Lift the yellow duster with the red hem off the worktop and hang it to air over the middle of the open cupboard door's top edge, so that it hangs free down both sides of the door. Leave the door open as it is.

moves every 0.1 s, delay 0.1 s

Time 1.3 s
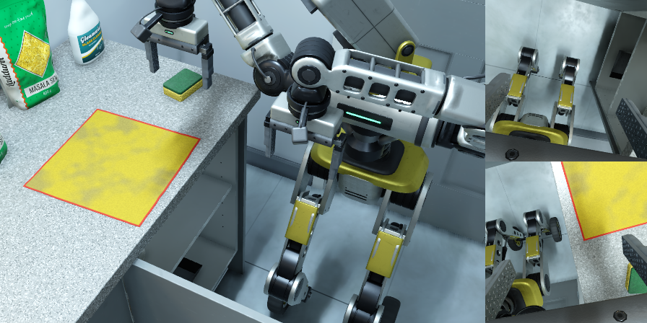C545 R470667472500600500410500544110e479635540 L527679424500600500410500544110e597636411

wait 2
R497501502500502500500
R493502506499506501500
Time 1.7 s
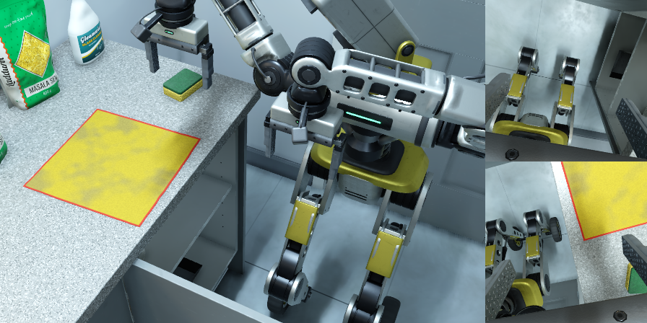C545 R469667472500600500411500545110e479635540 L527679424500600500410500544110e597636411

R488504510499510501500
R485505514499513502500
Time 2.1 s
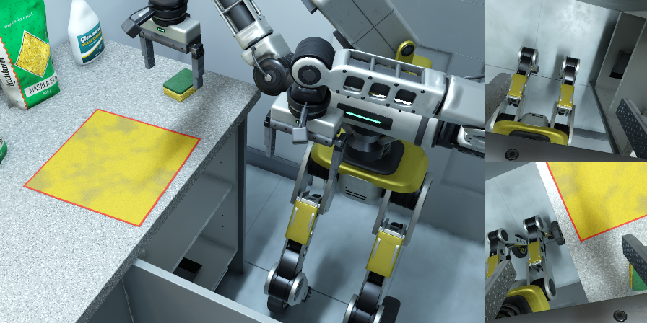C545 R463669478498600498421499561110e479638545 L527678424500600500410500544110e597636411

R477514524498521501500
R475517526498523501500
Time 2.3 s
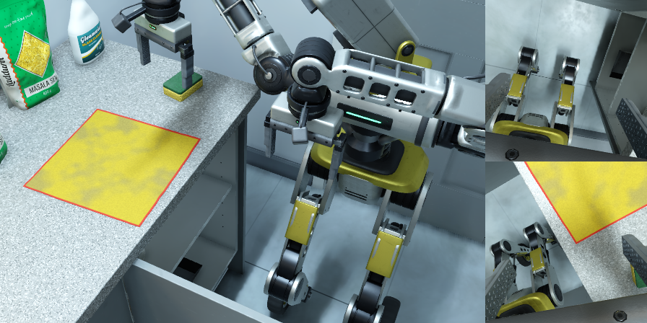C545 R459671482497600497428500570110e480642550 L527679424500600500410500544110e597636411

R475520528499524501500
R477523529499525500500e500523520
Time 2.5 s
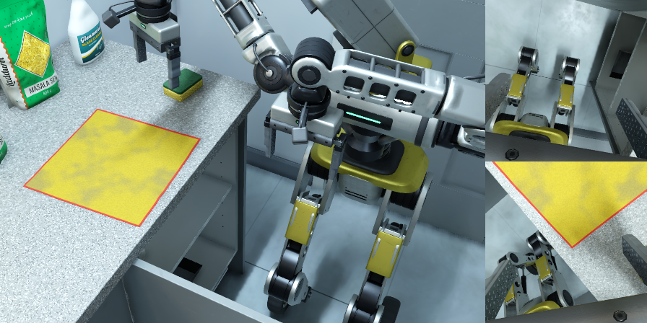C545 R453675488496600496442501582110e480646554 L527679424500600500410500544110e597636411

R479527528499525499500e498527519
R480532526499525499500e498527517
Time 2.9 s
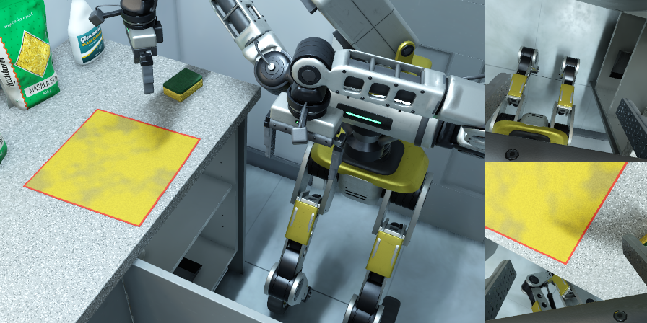C545 R443690501496600496482503598110e479658562 L527678424500600500410500544110e597636411

R488537516500521498500e497529511
R490536512501520498500e495528508
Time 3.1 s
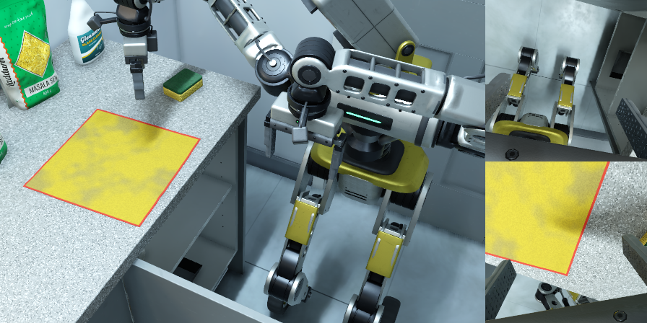C545 R440698505497600496498504600110e479665565 L527679424500600500410500544110e597636411

R493535508501517498500e494528505
R494533504501515498500e494526503
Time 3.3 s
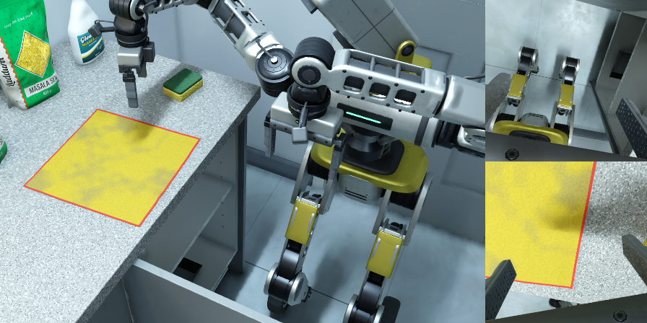C545 R439704506498600497509503600110e477671566 L527678424500600500410500544110e597636411

R496531502501513499500e494522500
R498527499501511499500e495520500
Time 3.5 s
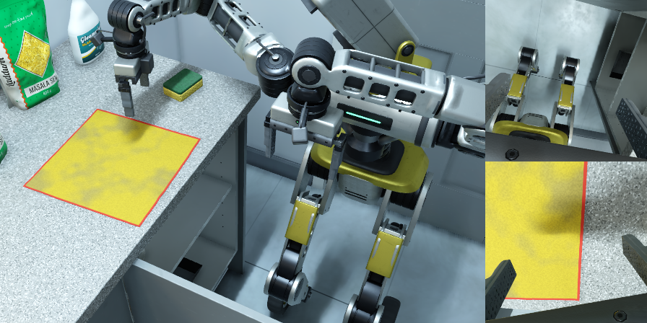C545 R437713507500600498522502597110e476676567 L527679424500600500410500544110e597636411

R499523498501510499500e494518498
R499520497501508500500e495516498
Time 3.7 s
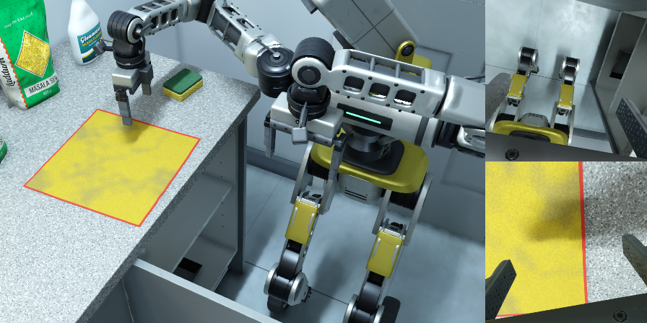C545 R437719506500600499530501595110e475681566 L527678424500600500410500544110e597636411

R499516497501506500500e495513497
R500511497501505500500e496511498
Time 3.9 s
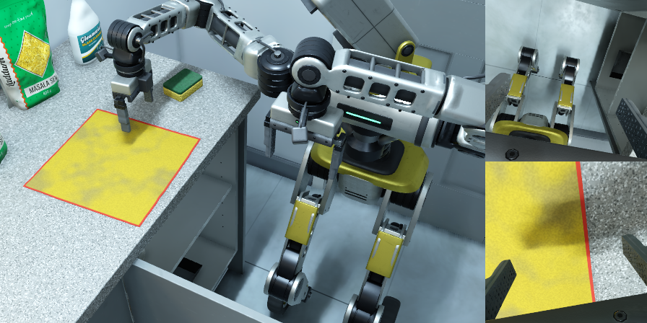C545 R437723506500600500535500594110e474684566 L527679424500600500410500544110e597636411

R500507498e498506499
R500504499500501500500e499501499
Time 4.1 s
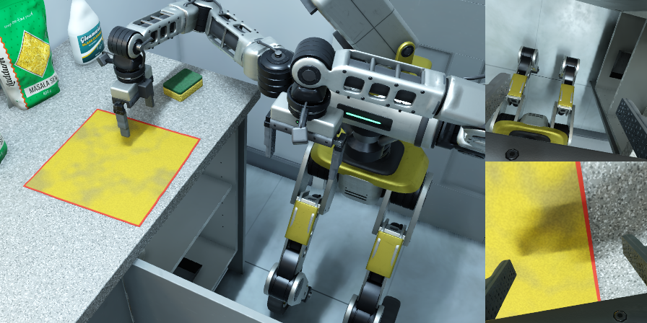C545 R437724505500600500537500593110e473685565 L527678424500600500410500544110e597636411

R500502499e499501499
hold
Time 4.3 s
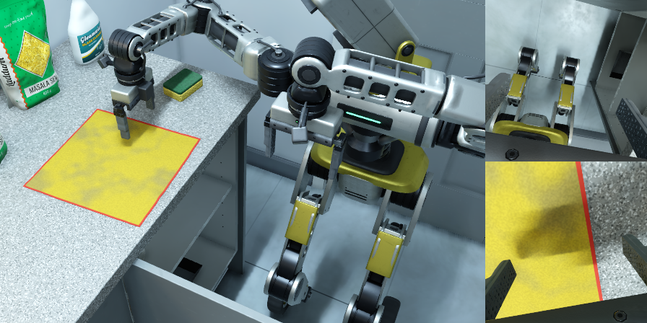C545 R437725505500600500538500593110e473685565 L527679424500600500410500544110e597636411

hold
R500500500500500500493
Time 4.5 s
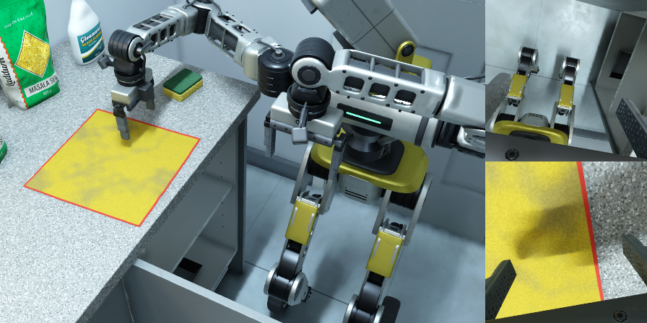C545 R437725505500600500537500593110e473685565 L527679424500600500410500544110e597636411

R500501501
R500504501
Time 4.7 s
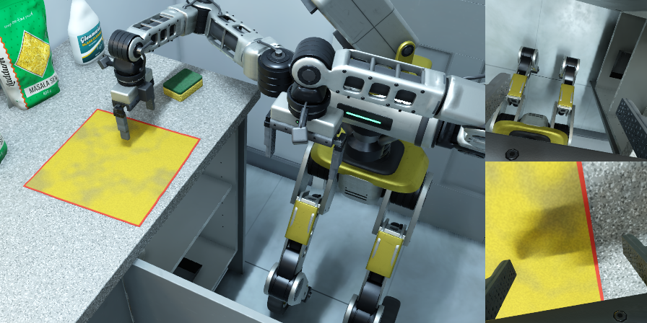C545 R437725505500600500538500593103e473685565 L527678424500600500410500544110e597636411

R501505501500500500493
R501505501
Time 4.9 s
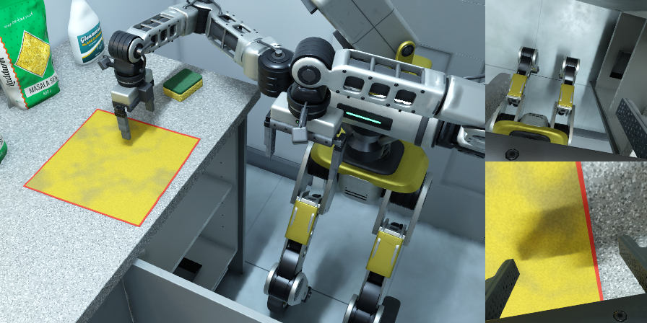C545 R437726505500600500538500593096e474685566 L527678424500600500410500544110e597636411

R500506501500500500493
R500506501
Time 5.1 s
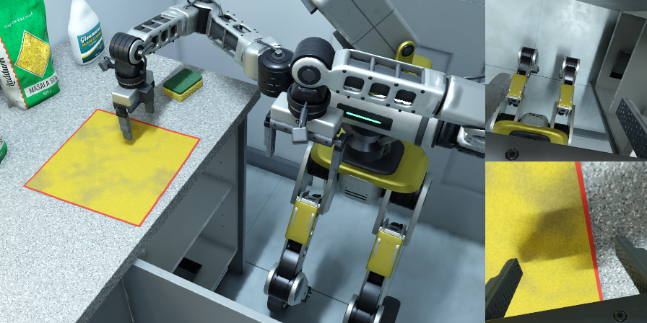C545 R437728505500600500538500593089e474685566 L527678424500600500410500544110e597636411

R500506501500500500493
R500505501
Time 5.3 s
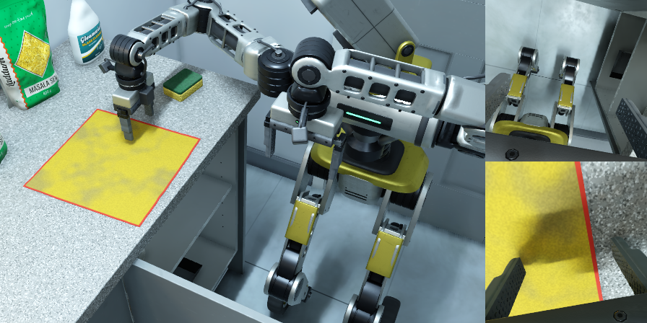C545 R437729506500600500537500593082e474685566 L527678424500600500410500544110e597636411

R501505501500500500493
R501506501
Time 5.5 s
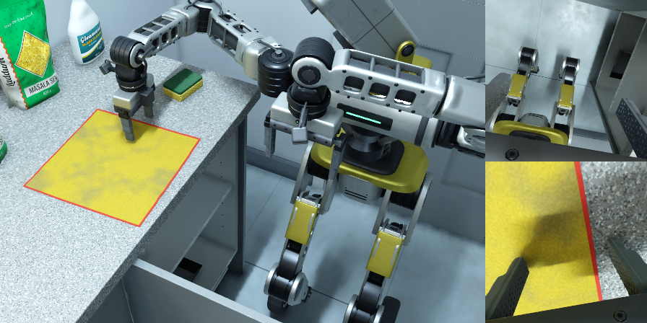C545 R437730506500600500537500593075e475685567 L527678424500600500410500544110e597636411

R500506501500500500493
R500505500
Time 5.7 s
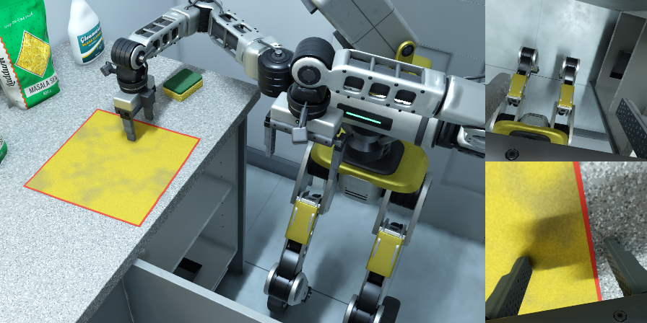C545 R437731506500600500537500593068e475685567 L527678424500600500410500544110e597636411

R500505500500500500493
R500500500
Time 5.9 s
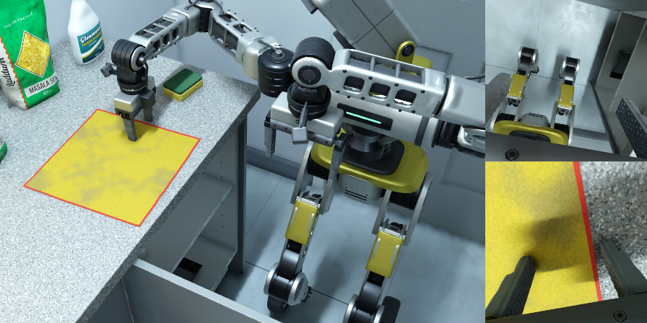C545 R437731506500600499537501593061e475685567 L527678424500600500410500544110e597636411

R500500501501500500493
hold
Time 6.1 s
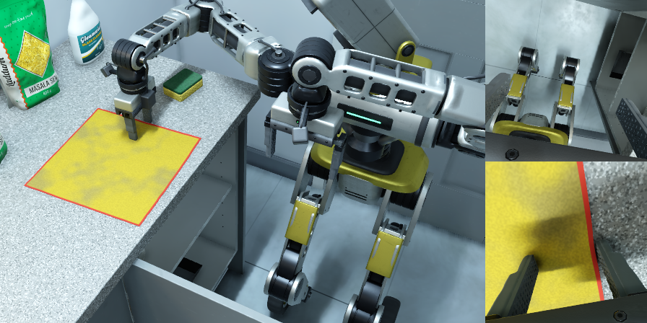C545 R437731506500600500537500593054e475685567 L527679424500600500410500544110e597636411

R500500500500500500493
hold
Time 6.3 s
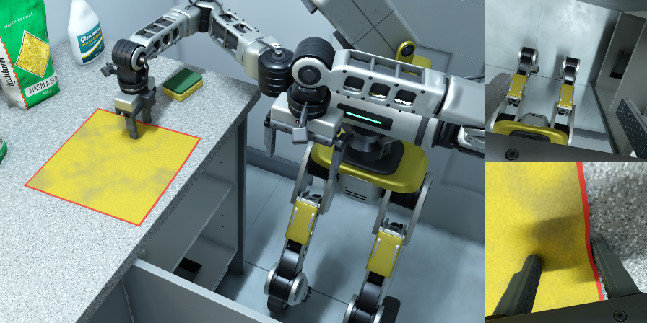C545 R437731506500600500537500593047e475685567 L527679424500600500410500544110e597636411

hold
R500501500
R500502500500500500493
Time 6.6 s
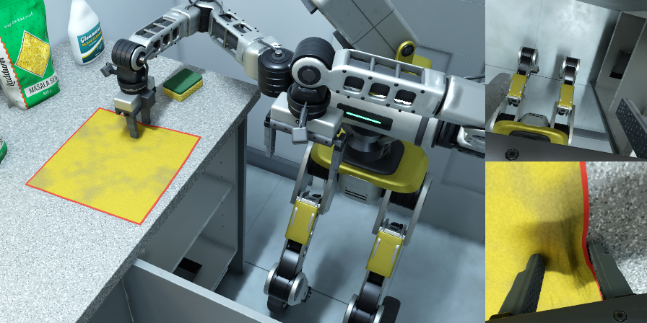C545 R437731506500600500537500593047e475685567 L527678424500600500410500544110e597636411

hold
R500502500500500500493
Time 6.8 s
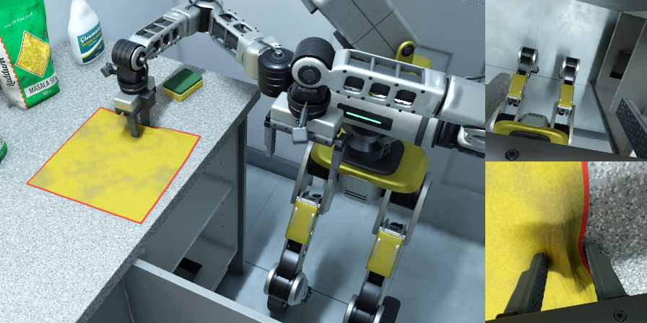C545 R437731506500600500537501593040e475685567 L527678424500600500410500544110e597636411

hold
R500502500501500499493
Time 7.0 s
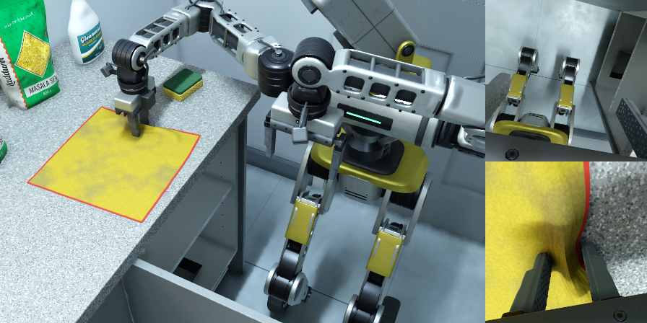C545 R437731506499600499537501593033e476685567 L527678424500600500410500544110e597636411

hold
R500502501501500500493
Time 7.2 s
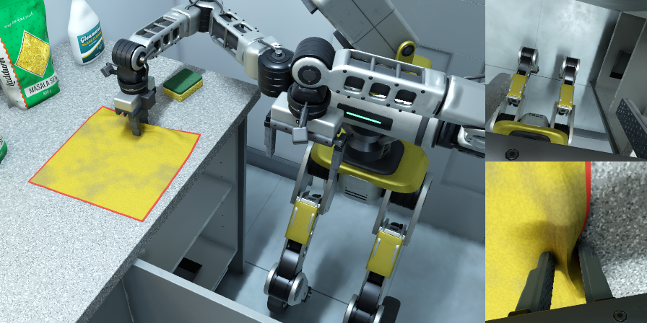C545 R437731506500600500537500593026e475685567 L527678424500600500410500544110e597636411

hold
R501502501500500500493
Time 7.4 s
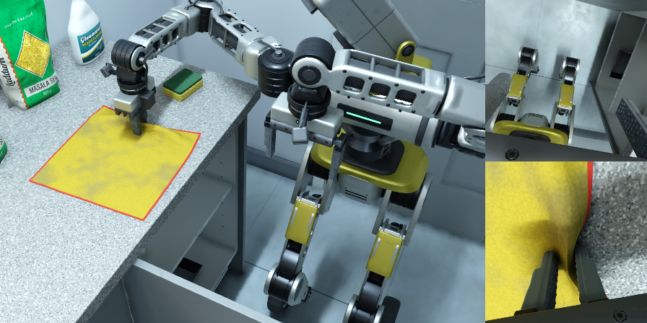C545 R437731506500600500537500593019e475685567 L527679424500600500410500544110e597636411

hold
R500502500500500499496
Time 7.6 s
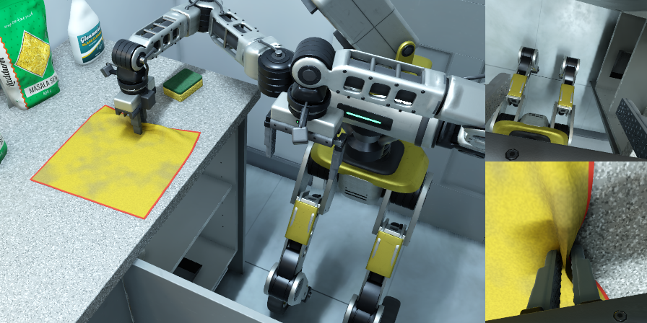C545 R437731506499600500537501593012e476685567 L527679424500600500410500544110e597636411

R500502500
R500502500501500500497
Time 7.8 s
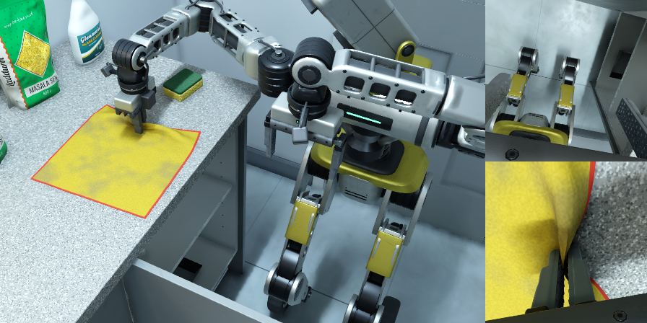C545 R437731506500600499537501593007e475685567 L527678424500600500410500544110e597636411

hold
hold
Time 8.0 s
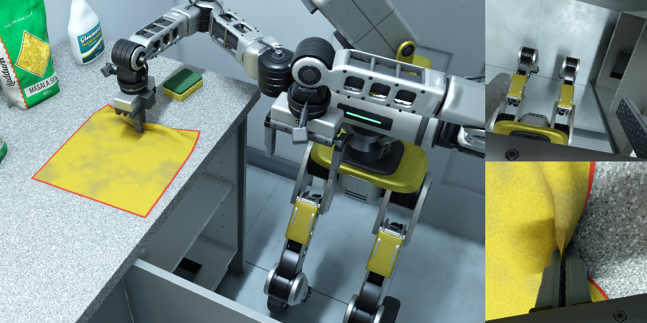C545 R437731506500600500538500593003e475685567 L527678424500600500410500544110e597636411

hold
R501490499498500500497 L510500495
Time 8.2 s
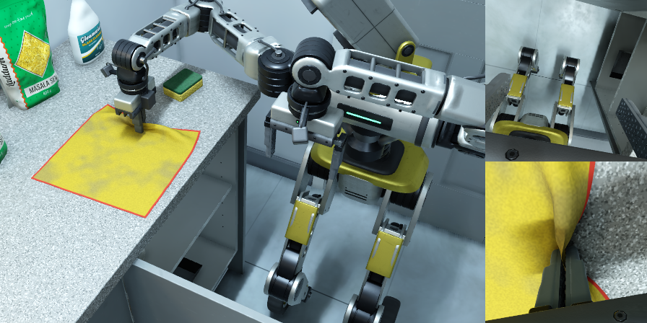C545 R437731506500600500537500593002e475685567 L528679424500600500410500544110e597636411

R502477496497500501500 L522500489
R504464491495501503500 L534500483
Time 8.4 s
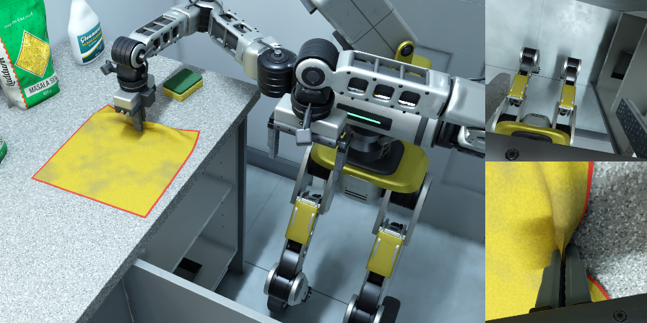C545 R438727505499600497538503593002e475685567 L532679422500600500410500544110e602636408

R505457486493501503504e499488498 L541500479e542503486
R509457478492501503500e496484495 L545500478e546504488
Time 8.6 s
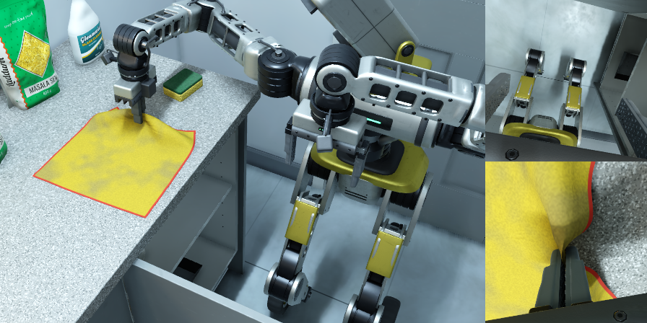C545 R439717502496600492538509592003e475683567 L541679417500600500410500544110e611637405

R512461469491500504500e487496489 L547499477e546507490
R514466462490500505500e480505484 L546500476e545511492
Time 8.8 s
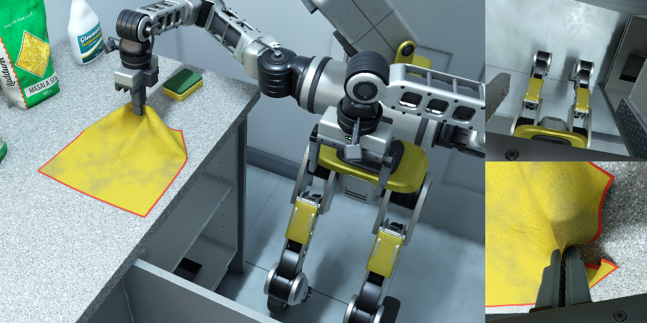C545 R442706493492598484538518591003e473681564 L554678411499600500410499544110e621639403

R515470459490501505500e477505479 L545500477e543513494
R516472457490501505500 L546500477e542514496
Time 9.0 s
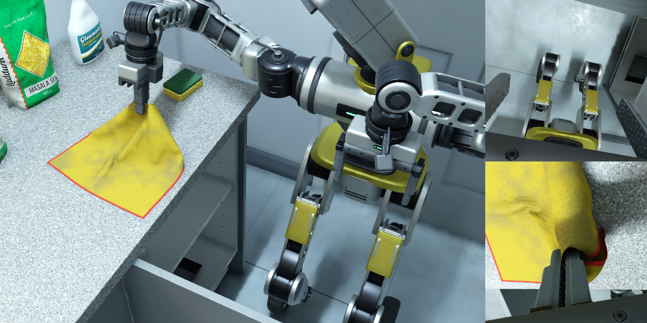C545 R446700484489597477538526589003e467682560 L564678406499600500410499544110e631642402

R517473457490500504500 L546500477e541515499
R517474457490500504500 L544500478e538517501
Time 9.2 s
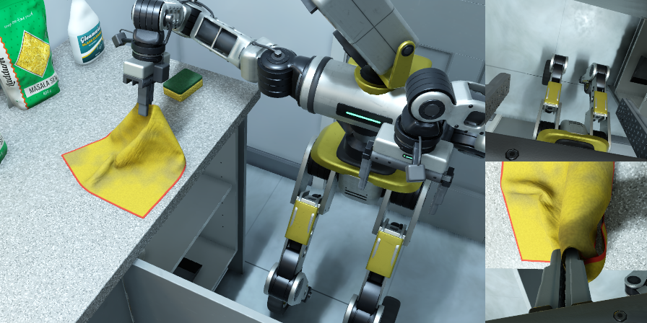C545 R449695477486595471537532587003e461683553 L572678402499600500410499544110e641645402

R516475456491501504500 L540500480e533516503
R517476455492501504500 L532500484e525512504
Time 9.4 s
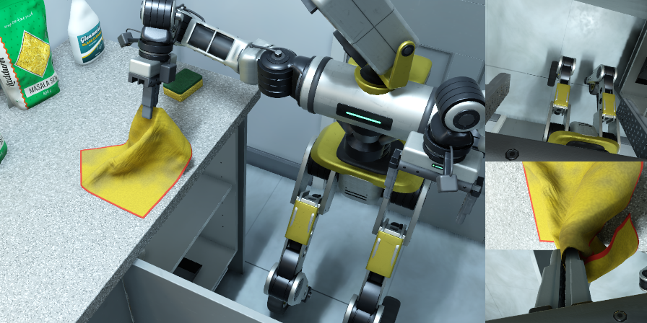C545 R454688465483592464537540584003e455684543 L583678397499600500410499544110e649649402

R517477455492501504500 L522500489e517506505
R517479455493501503500e482497441 L510500495e508501504
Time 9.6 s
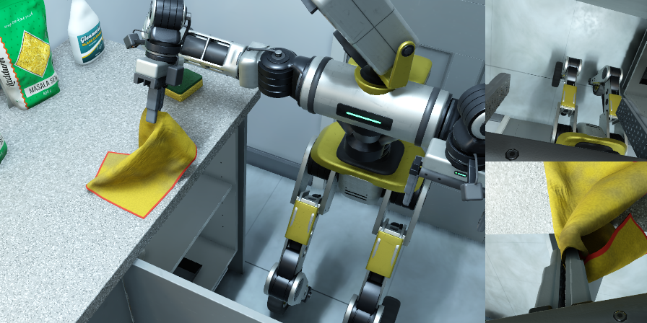C545 R457684458480589460536545582003e449685529 L586679395500600500410500544110e653651403

R518480455494500502500e489490446
R518481454494500502500e496480455 L500500500
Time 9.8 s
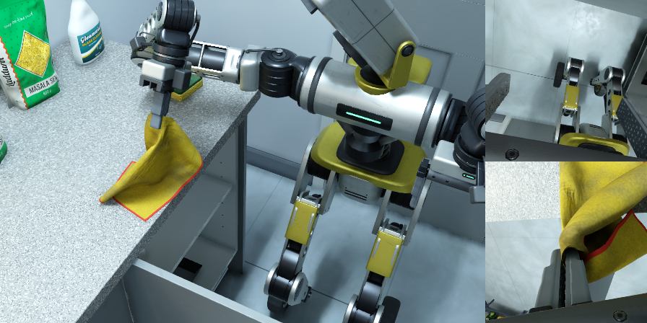C545 R461680448479587456536549580003e446682516 L587679395500600500410500544110e653650404

R518483453495500502500e500476462
R518485453495500502500e504474466
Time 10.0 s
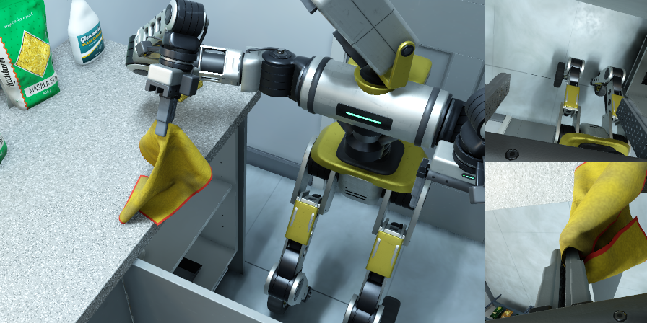C545 R465676437478585453535552578003e446677507 L587678395500600500410500544110e653650404

R518486453496500502500e507472469
R518486453496500502500e510471470
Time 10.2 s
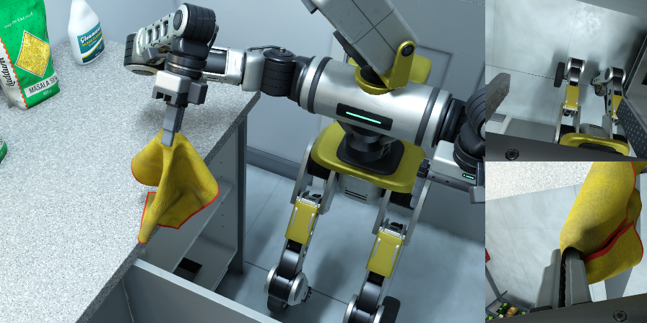C545 R470672424476583450535555576003e448671500 L587678395500600500410500544110e653650404

R518487453496500501500e512476467
R518488453496500501500
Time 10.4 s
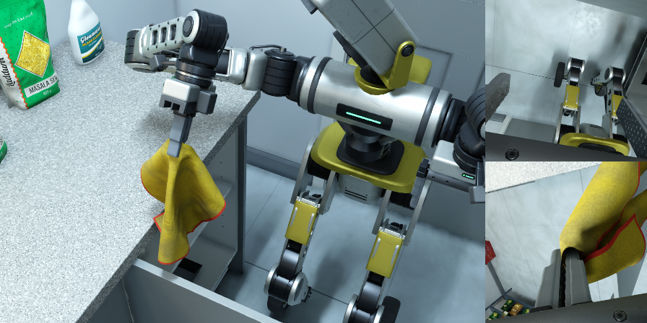C545 R474669414475582448534557574003e451665493 L587678395500600500410500544110e653650404

R518489453497500501500
R518493452497501501500
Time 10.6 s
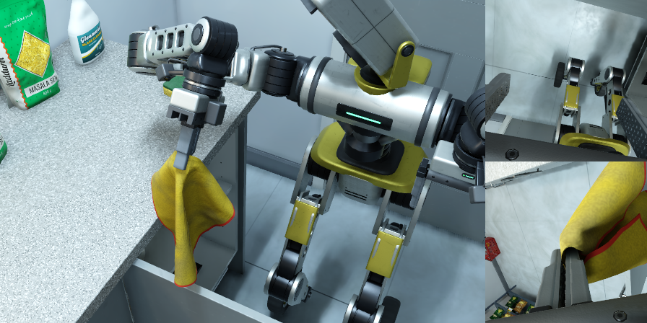C545 R477667406475581447534558574003e455662484 L587678395500600500410500544110e653650404

R517497451496501501500
R515505451497500501500
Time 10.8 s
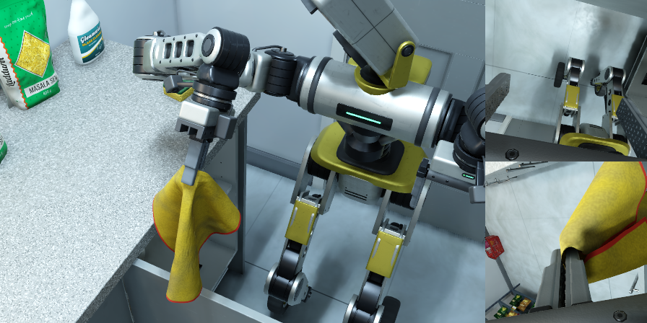C545 R481667395473580446535560572003e459660475 L587678395500600500410500544110e653650404

R514511452497500501500
R513517453
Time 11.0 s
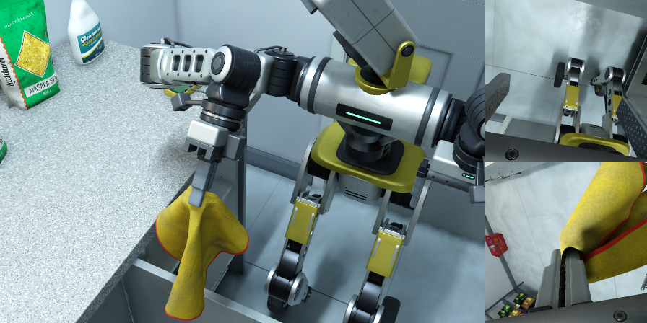C545 R485669385473579445534562571003e464659468 L587678395500600500410500544110e653650404

R512521455498500500500
R511523457498500500500
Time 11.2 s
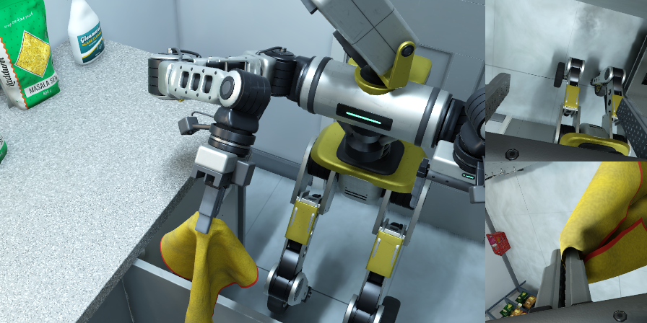C545 R488674372472578444534563570003e469661461 L587678395500600500410500544110e653650404

R510521460
R507517469
